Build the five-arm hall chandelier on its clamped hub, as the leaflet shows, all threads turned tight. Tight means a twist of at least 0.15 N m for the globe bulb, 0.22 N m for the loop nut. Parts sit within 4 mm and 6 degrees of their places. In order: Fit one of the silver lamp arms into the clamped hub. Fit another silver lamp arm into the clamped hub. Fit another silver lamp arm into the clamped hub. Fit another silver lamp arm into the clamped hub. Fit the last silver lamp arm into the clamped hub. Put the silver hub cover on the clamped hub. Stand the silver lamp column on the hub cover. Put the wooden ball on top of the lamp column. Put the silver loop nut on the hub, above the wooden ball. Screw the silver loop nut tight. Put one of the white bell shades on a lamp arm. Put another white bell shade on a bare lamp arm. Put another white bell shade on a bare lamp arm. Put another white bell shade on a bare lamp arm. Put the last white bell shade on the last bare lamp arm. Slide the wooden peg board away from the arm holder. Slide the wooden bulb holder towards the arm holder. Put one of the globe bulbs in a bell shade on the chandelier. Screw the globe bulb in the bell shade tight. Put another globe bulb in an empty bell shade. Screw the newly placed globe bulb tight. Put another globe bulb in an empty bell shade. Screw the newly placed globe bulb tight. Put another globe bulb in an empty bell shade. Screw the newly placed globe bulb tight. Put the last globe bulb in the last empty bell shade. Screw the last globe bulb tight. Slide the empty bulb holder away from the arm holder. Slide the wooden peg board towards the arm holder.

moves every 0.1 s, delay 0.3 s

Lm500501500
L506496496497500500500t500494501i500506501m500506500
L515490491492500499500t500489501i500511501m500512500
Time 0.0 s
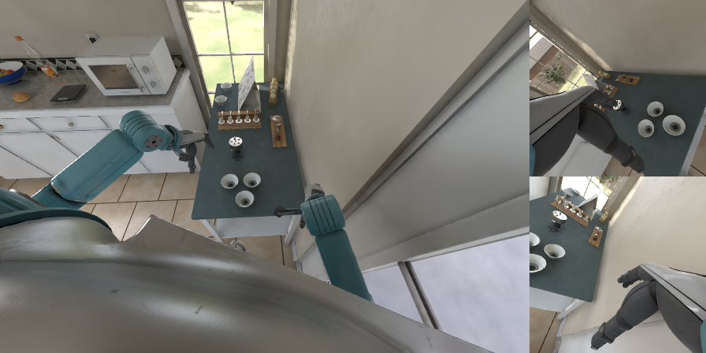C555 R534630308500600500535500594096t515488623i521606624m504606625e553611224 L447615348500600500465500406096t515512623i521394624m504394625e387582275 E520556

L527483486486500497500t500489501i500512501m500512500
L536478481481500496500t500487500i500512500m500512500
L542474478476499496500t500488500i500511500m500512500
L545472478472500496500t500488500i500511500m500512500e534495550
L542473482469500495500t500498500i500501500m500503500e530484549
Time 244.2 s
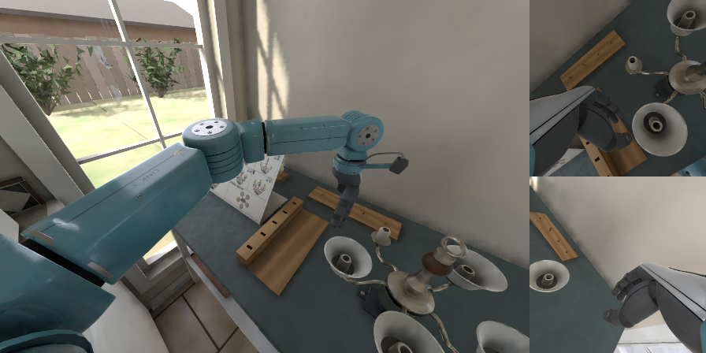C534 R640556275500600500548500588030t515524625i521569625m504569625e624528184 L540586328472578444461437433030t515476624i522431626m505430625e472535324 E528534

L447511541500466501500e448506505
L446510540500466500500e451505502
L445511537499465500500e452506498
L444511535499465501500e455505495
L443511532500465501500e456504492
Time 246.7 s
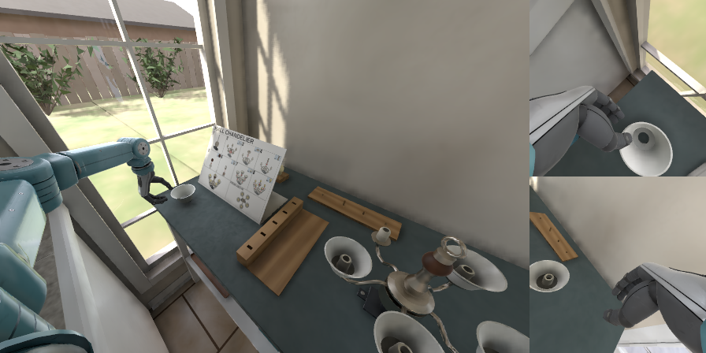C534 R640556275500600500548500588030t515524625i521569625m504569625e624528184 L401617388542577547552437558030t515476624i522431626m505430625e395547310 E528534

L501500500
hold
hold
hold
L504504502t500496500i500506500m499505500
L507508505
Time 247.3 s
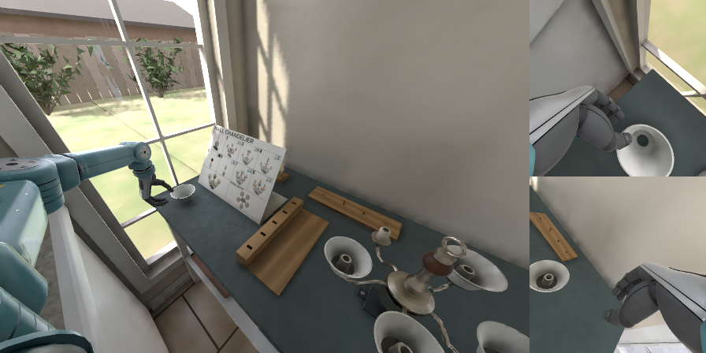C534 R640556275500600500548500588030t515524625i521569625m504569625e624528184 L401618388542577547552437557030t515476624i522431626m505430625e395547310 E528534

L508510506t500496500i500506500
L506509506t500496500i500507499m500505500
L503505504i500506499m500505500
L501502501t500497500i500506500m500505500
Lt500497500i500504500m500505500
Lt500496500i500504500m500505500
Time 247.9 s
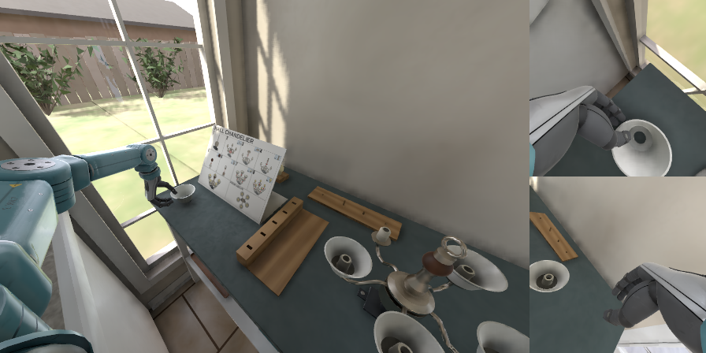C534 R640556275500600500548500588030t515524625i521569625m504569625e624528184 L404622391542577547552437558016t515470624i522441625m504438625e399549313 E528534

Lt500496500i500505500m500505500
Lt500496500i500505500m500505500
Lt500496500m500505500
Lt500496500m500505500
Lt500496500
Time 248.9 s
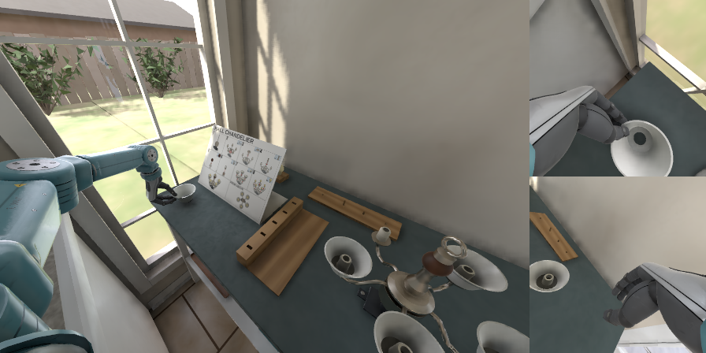C534 R640556275500600500548500588030t515524625i521569625m504569625e624528184 L404622391542577547552437557000t515463624i521449625m504448625e399549313 E528534

E468496
E436491
E404486
E384483
E379482
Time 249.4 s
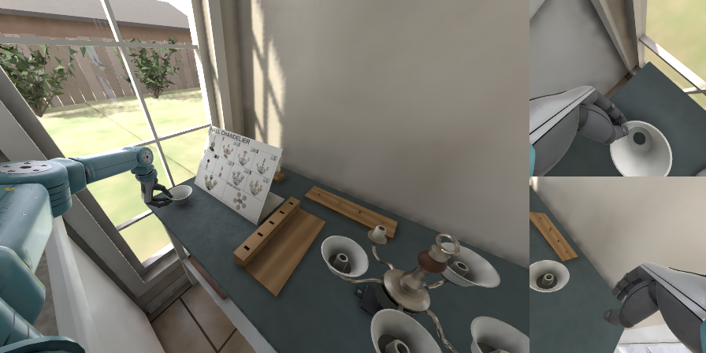C533 R634557291500600500537500593030t515524625i521569625m504569625e629528199 L386622379536577552545437563000t515462624i522450625m504448625e390549301 E522534

E393484
E422489
hold
hold
hold
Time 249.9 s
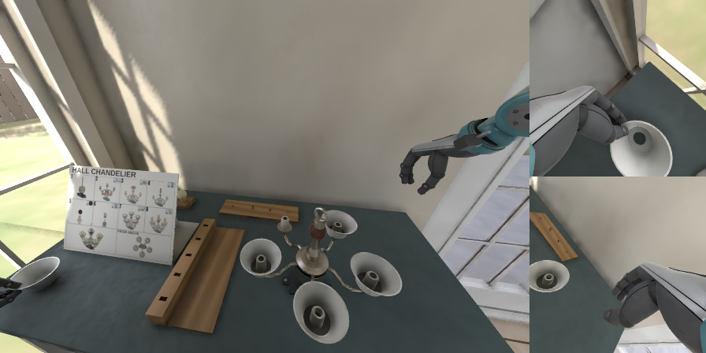C529 R581559351500600500484500599030t515524625i521569625m504569625e625530269 L324624297504577563505437577000t515462624i522450625m504448625e368551232 E490529

hold
hold
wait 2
L500489500
L500478500
L500470500500500500500
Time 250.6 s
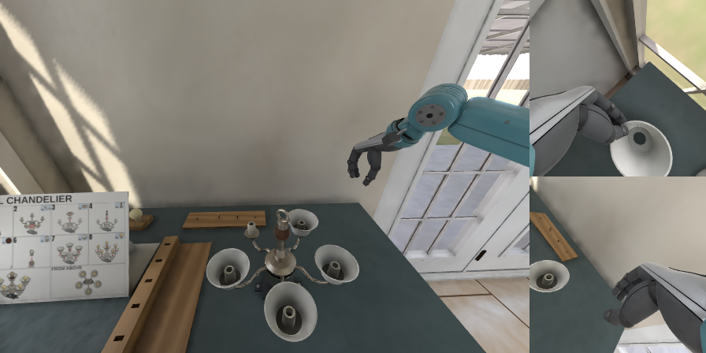C528 R568559359500600500474500596030t515524625i521569625m504569625e620531282 L317624278498577563497437577000t515462624i522450625m504448625e368552218 E484528

L500466500
L500457501
L501448501
L503442503
L508441507t502487495
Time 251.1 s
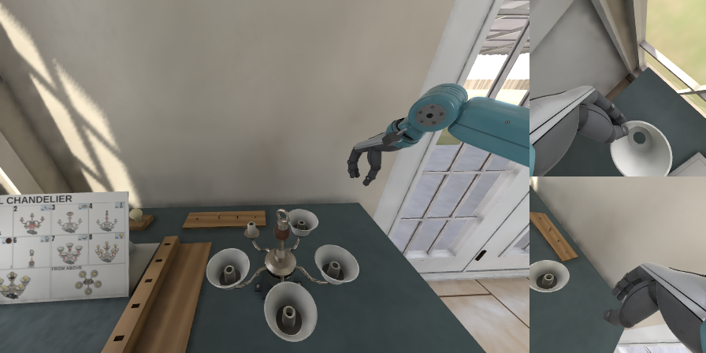C528 R568559359500600500474500596030t515524625i521569625m504569625e620531282 L317611278498578563497437578000t515462624i522450625m504448625e367547215 E484528

L519446517500504500500e502482506
L530455525500509500500e502482510
L539468533500511500500
L544479536500512500500
L547485539500513500500
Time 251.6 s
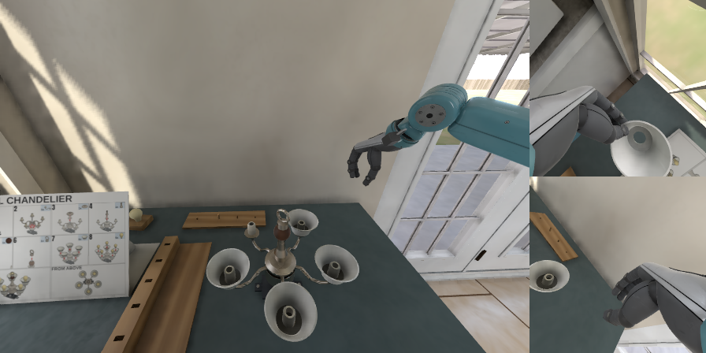C528 R568559359500600500474500596030t515524625i521569625m504569625e620531282 L325580284501578563502437578000t516462624i522450625m504449625e368538217 E484528

L547487539500513499500
L548488539500512499500
L548488539500512499500e510490527
L549489538500512500500e512489528
L550490537501512500500e513490530
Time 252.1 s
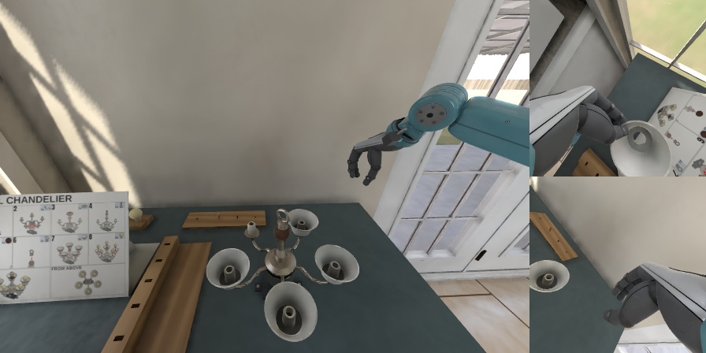C528 R568559359500600500474500596030t515524625i521569625m504569625e620530282 L350571304515578561519437576000t516462624i522450625m504449625e370534228 E484528

L551492535501513499500e514493529
L552493534500513499500e517494529
L554495531500513500500e519493531
L555496529500513500500
L556499526501512500500
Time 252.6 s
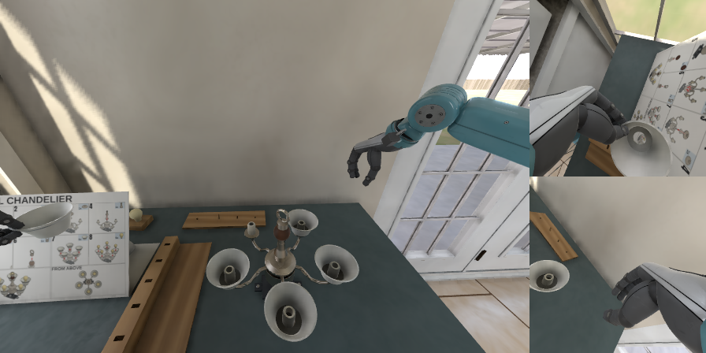C528 R568559359500600500474500596030t515524625i521569625m504569625e620531282 L374566321527578557534437570000t516462624i522450625m504449625e378529244 E484528

L557503525500512499500
L558503524500513499500
L559504521500513500500e526497524
L560505517501513500500
L560507516501512500500
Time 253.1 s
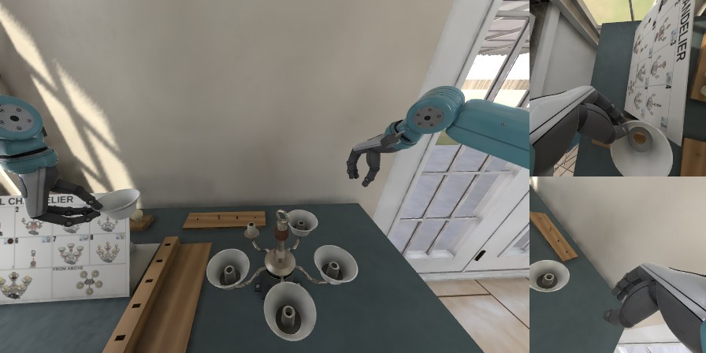C528 R568560359500600500474500596030t515524625i521569625m504569625e620531282 L408567337541578547551437559000t516462624i522450625m504449625e390529260 E484528

L560509514500512499500
L560511513500512499500
L560511512500512500500e536502520
L560511512500512500500e540502519
L561510512501512500500e544503518
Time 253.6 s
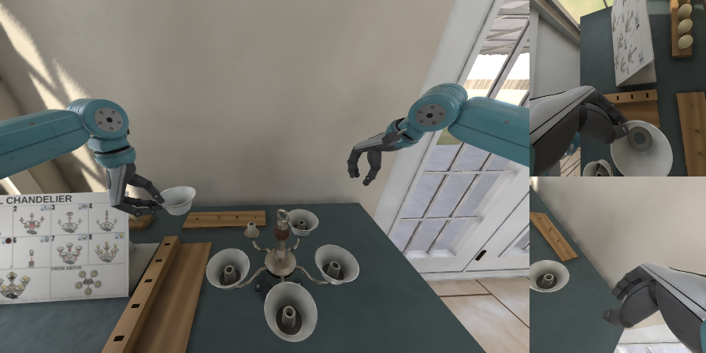C528 R568559359500600500474500596030t515524625i521569625m504569625e620530282 L437570343550578538562437548000t516462624i522450625m504449625e406529272 E484528

L560512512500512499500
L554513511500511499500
L544515509501509500500
L526518505501505500500
L509520502
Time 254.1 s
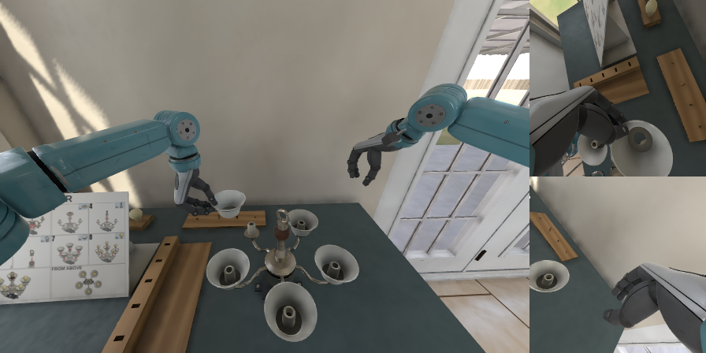C528 R568559359500600500474500596030t515524625i521569625m504569625e620531282 L469576349557578526570437533000t516462624i522450625m504449625e431532282 E484528

L500513501
L499505500
hold
hold
hold
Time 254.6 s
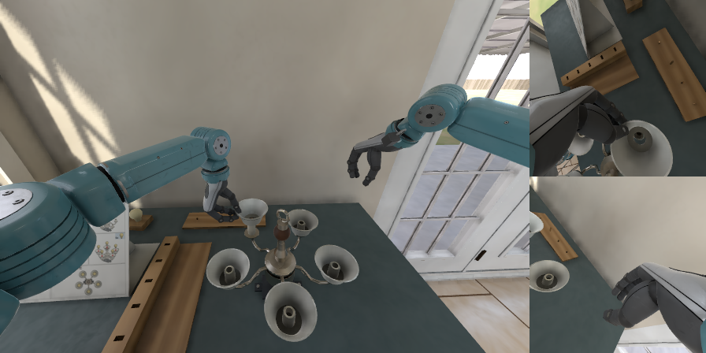C528 R568559359500600500474500596030t515524625i521569625m504569625e620531282 L479584351559578523572437528000t516462624i522450625m504449625e437536283 E484528

hold
hold
L500503499501500500500
L499506498
L499508498501500500500
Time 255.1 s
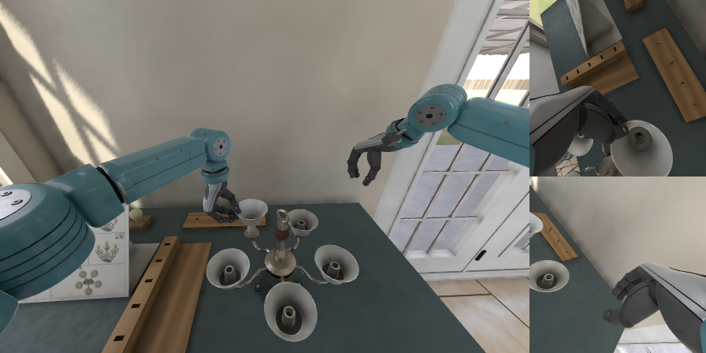C528 R568559359500600500474500596030t515524625i521569625m504569625e620531282 L479584351559578523572437528000t516462624i522450625m504449625e436536283 E484528

L499509499
L500512500
L500514501
L500515501
L500515500
